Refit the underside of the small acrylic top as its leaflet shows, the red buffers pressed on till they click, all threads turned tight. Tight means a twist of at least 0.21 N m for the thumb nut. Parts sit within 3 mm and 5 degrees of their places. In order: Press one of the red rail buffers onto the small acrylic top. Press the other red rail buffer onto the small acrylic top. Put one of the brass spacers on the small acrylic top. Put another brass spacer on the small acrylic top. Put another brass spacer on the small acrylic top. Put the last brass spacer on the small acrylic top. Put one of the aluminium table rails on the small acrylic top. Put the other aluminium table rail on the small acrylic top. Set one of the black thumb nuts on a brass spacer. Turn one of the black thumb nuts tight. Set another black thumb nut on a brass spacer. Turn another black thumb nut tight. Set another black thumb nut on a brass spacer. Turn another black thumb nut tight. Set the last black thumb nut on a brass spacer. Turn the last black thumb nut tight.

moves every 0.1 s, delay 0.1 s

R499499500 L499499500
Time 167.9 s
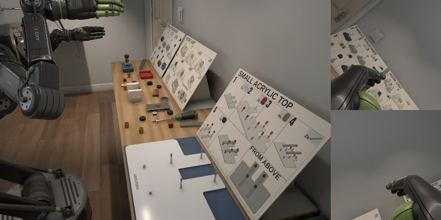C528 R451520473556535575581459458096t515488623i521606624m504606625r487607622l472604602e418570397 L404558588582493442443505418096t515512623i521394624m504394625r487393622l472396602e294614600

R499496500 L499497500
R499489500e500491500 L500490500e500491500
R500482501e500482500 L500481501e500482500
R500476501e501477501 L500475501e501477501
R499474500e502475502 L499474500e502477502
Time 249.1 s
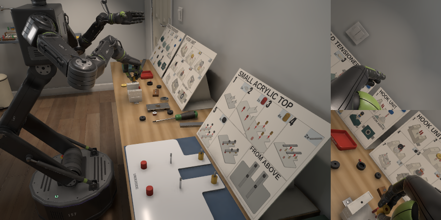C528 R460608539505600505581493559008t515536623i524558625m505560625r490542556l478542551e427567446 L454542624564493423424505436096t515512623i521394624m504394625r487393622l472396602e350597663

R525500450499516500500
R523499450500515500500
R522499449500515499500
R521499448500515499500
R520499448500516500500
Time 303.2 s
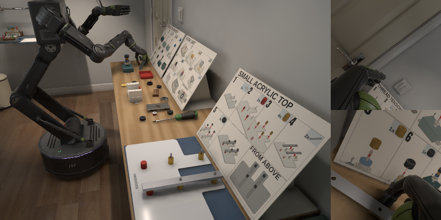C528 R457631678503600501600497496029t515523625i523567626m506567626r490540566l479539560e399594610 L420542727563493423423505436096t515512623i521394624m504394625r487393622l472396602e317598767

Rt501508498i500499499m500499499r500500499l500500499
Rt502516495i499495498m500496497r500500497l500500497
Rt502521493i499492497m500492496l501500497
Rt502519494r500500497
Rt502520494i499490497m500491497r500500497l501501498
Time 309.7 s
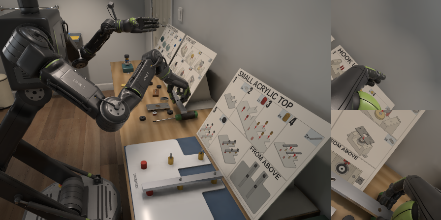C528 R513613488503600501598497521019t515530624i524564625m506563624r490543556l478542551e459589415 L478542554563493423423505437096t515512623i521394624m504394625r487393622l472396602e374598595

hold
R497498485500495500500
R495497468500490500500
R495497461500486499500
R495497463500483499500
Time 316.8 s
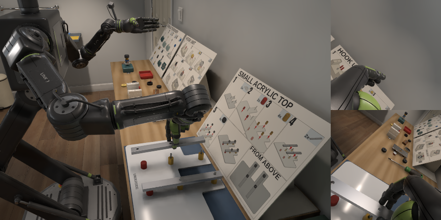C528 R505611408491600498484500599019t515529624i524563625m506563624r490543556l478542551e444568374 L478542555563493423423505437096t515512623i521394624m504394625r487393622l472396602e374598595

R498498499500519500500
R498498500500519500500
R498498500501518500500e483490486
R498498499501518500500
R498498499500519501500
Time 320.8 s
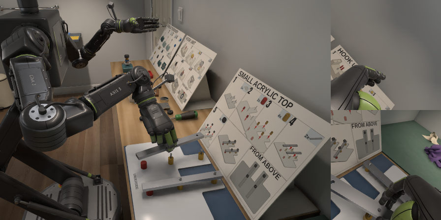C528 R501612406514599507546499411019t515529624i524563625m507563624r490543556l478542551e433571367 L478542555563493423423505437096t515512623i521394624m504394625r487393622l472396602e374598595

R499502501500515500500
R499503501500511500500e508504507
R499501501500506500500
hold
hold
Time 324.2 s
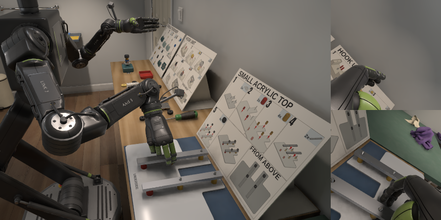C528 R502624407514599501525498403033t515523624i524570625m506571625r490541560l478540554e438579374 L478542555563493423423505437096t515512623i521394624m504394625r487393622l472396602e374598595

Rr500500502l500500502
Rr500500502
hold
Rr500499502l500500501
Lr500502500
Li501500500m501500500r500520501l501508504
Rl501499501 Li502500500m502500500r501552487l503537506
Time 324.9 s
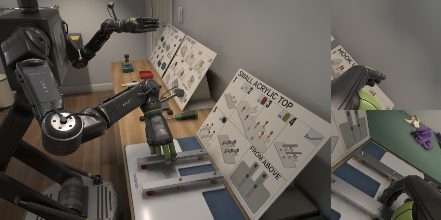C528 R502624407514599501525498403034t515522624i524570625m506571625r490540566l478540559e438579374 L478542555563493423423505437096t515512623i521394624m504394625r487395622l472396602e374598595

Lr502563457l507561486
Li502500500r502543447l506555457
Lr502515460l505527453
Lr501501486
Lr500500498l500499491
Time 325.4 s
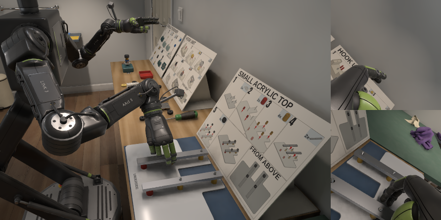C528 R502624407514599501525498403034t515522624i524570625m506571625r490540566l479539560e438579374 L478542555563493423423505437096t515512623i524395624m506394625r490460570l479462565e374598595

Lr500500498
L499499499499500500500l500500499
L498498498497502500500l500500499
L497497497494504501500r500500498
L496497495491505502500e498498502
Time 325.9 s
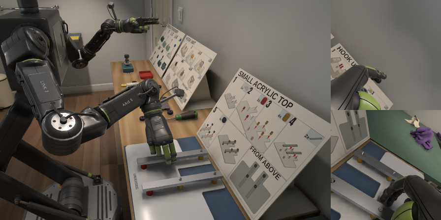C528 R502624407514599501525498403034t515522624i524570625m506571625r490540566l479539560e438579374 L477542554562491422422502438096t515512623i524395624m506394625r490460567l479461560e375598595

L495496493488506502500e498498502
L494494492484508503500e498498502
L493493492481510504500e497498502
L493492492478511505500e497497503
L492492493474513506500e496497503
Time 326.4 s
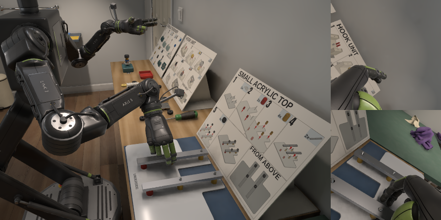C528 R502624407514599501525498403034t515522624i524570625m506571625r490540566l479539560e438579374 L474538550551471419414481453096t515512623i524395624m506394625r490460566l479461560e374597596

L492491494471514508500e496496504
L492489496469515509500e496496504
L492488498467516511500e496496504
L493489501464516513500e496495504
L495489504461517514500e495495505
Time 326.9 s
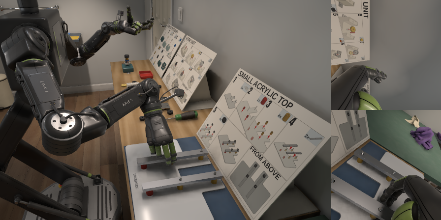C528 R502624407514599501525498403034t515522624i524570625m506571625r490540566l479539560e438579374 L470532548539434436413450499096t515512623i524395624m506394625r490460566l479461560e372596597

L496490507458517516500e495495504
L499492510457518518500e495495504
L501495513455518519500e496495504
L504499516453518520500e496496504
L506503518451518522500e496496503
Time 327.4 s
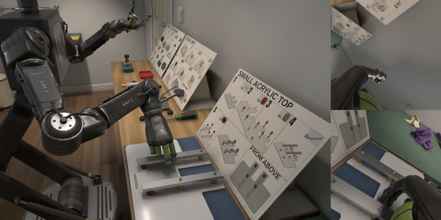C528 R502624407514599501525498403034t515522624i524570625m506571625r490540566l479539560e438579374 L471527556552416487443454568096t515512623i524395624m506394625r490460566l479461560e369593600

L509507519450517523500e496495503
L510512519449517524500
L511518518448516525500
L511523516448515525500
L511527514447513525500
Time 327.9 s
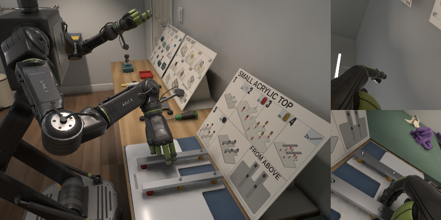C528 R502624407514599501525498403034t515522624i524570625m506571625r490540566l479539560e438579374 L478536568586460530478523595096t515512623i524395624m506394625r490460566l479461560e366589603

L510531512447512525500
L508534510447510526500
L505536507448508526500
L503536503450505526500
L501537501452503525500
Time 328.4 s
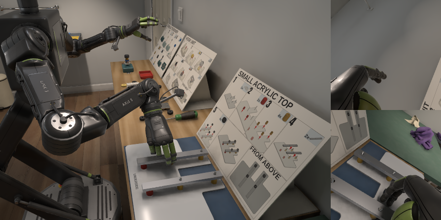C528 R502624407514599501525498403034t515522624i524570625m506571625r490540566l479539560e438579374 L483558573593533515464584541096t515512623i524395624m506394625r490460566l479461560e364586604

L498537500456501524500
L496535501463499522500e496500500
L495532501469499521500e497503498
L494530499473499519500e498505496
L493528496475499518500e497504497
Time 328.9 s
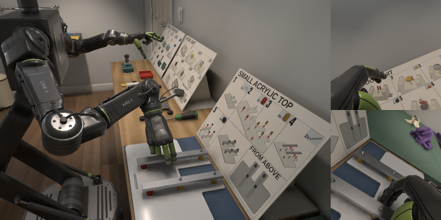C528 R502624407514599501525498403034t515522624i524570625m506571625r490540566l479539560e438579374 L481579571571566476430569481096t515512623i524395624m506394625r490460566l479461560e362586605

L492525493477500517500e497504497
L490522492478500516500e497504497
L490518491480500514500e497503498
L490516490481501513500e498503498
L490512491483501512500e498502498
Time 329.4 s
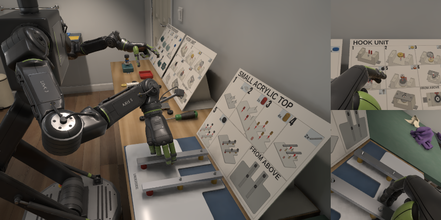C528 R502624407514599501525498403034t515522624i524570625m506571625r490540566l479539560e438579374 L476592566551568447415532459096t515512623i524395624m506394625r490460566l479461560e360588603

L491510492486501510500e498502498
L492507492488501509500e499502498
L492506492490501508500e499502499
L493504494491501506500e499501499
L495503495493501504500e499501499
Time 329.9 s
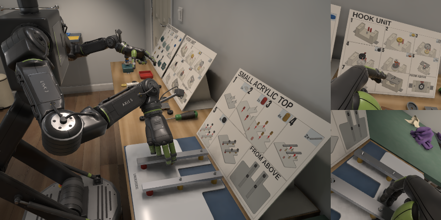C528 R502624407514599501525498403034t515522624i524570625m506571625r490540566l479539560e438579374 L471596561538560430410506456096t515512623i524395624m506394625r490460566l479461560e359590601

L497501497496501503500
hold
L499499500
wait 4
L499498499
hold
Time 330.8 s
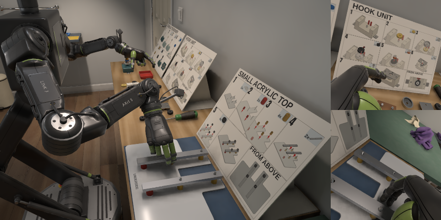C528 R502624407514599501525498403034t515522624i524570625m506571625r490540566l479539560e438579374 L470597560535558426410500457096t515512623i524395624m506394625r490460566l479461560e359590601

hold
hold
R498485505500497500500t500498500i500502500m500502500
R496473510500493500500
R493476516500488501500
R491487520500483501500
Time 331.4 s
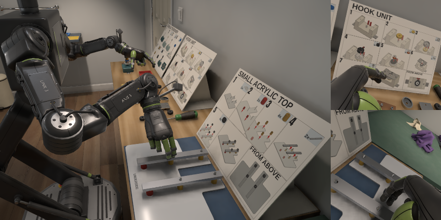C528 R501618409514599502530498404036t515521624i524572625m506572625r490540566l479539560e438578374 L470597559535558426410500457096t515512623i524395624m506394625r490460566l479461560e359590601

R491493520500481501500e499493496
R492496518499481501500e498492494
R493497518499481500500
R493498517500481500500
R493498517500481501500
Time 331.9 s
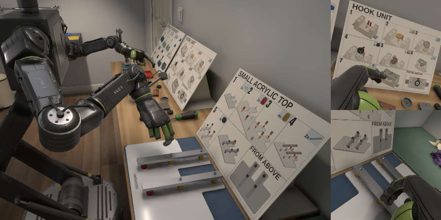C528 R497614420511599505560497420037t515521624i524572625m506573625r490540566l479539560e438575372 L470597559535558426410500457096t515512623i524395624m506394625r490460566l479461560e359589601

R493498517500481501500
R493499517500481501500
R493499517499481501500 L499499500
R493499516499481500500
R494499517499481500500
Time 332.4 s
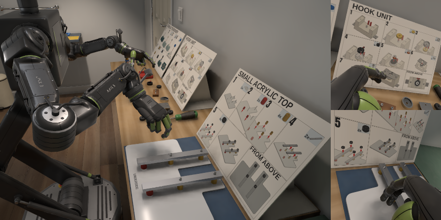C528 R493614429506600508584499447037t515521624i524572625m506573625r490540566l479539560e436573370 L470597560535558426410500457096t515512623i524395624m506394625r490460566l479461560e359590601

R493499517499481500500
R493499518500480500500
R493500517500481500500
R493499517499481500500
R493499517499481500500
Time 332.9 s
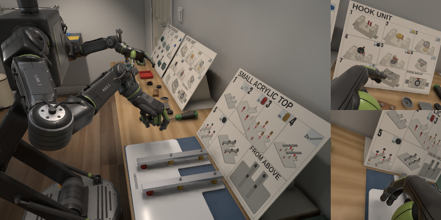C528 R489614439503600508598499481037t515521624i524572625m506573625r490540566l479539560e435571368 L470597560535558426410500457096t515512623i524395624m506394625r490460566l479461560e359589601

R494499517499481500500
R494499517499481500500
R493500517499481500500
R493500517499481500500
R493499517500481500500e504496501
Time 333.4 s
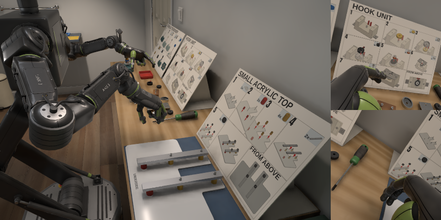C528 R485614448500600506598499517037t515521624i524572625m506573625r490540566l479539560e436571368 L470597560535558426410500457096t515512623i524395624m506394625r490460566l479461560e359589601

R493499517500481500500
R493499517499481500500
R493499517499481499500
R493499517499481499500
R492500517499481500500
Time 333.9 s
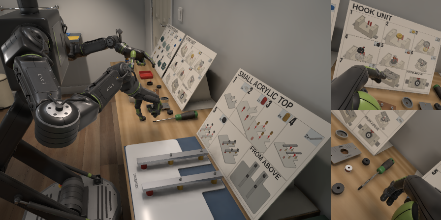C528 R482614458498600503586500551037t515521624i524572625m506573625r490540566l479539560e438570370 L470597560535558426410500457096t515512623i524395624m506394625r490460566l479461560e359590601

R493500517500481500500
R493500517500482499500
R492500517499481499500
R492500518499481499500
R493501518500481499500
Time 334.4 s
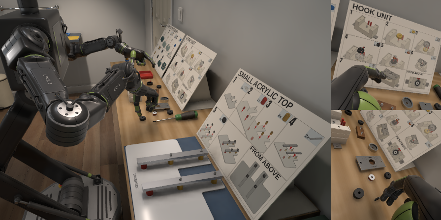C528 R478615467498600501562500579037t515521624i524572625m506573625r490540566l479539560e443572374 L470597560535558426410500457096t515512623i524395624m506394625r490460566l479461560e359590601

R492502520500481499500
R491504521500482499500
R492510518500486499500
R494515513500490500500
R496511506500494500500
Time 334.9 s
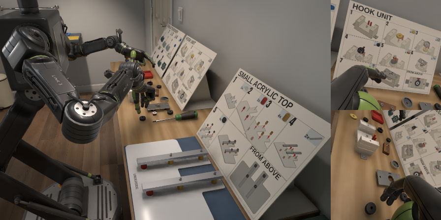C528 R474618478500600500533500595037t515521624i524572625m506573625r490540566l479539560e448576382 L470597560535558426410500457096t515512623i524395624m506394625r490460566l479461560e359590601

hold
hold
hold
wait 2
R500500499
hold
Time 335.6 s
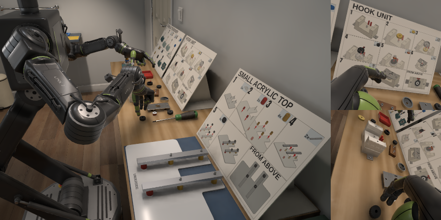C528 R473621479500600500528500596037t515521624i524572625m506573625r490540566l479539560e449577383 L470597560535558426410500457096t515512623i524395624m506394625r490460566l479461560e359590601

R500499499
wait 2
R500505503
R500512506500501500500
R499516505
R500517502500501499500
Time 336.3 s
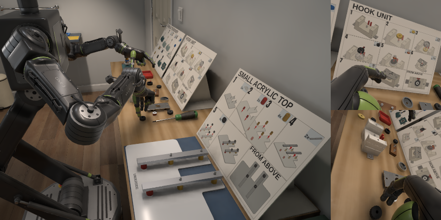C528 R473624481499600500528500596037t515521624i524572625m506573625r490540566l479539560e449579384 L470597560535558426410500457096t515512623i524395624m506394625r490460566l479461560e359590601

R499516500
R499513499
R499508499
hold
hold
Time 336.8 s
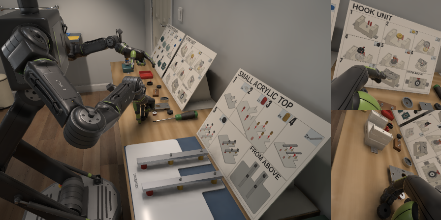C528 R473631481500600500529500596037t515520624i524572625m506573625r490540566l479539560e447582385 L470597560535558426410500457096t515512623i524395624m506394625r490460566l479461560e359590601

Rt500511500i500490500m500489500
Rt501510499i499496500m500495499r500501499l500500499
Rt502526493i498489497m499489496r500500497l500500498
Rt504539484i497482494m499483492l501500497
Rt504538482i498479493m499479491r500500497
Rt504535483i498479493r500500497l501501497
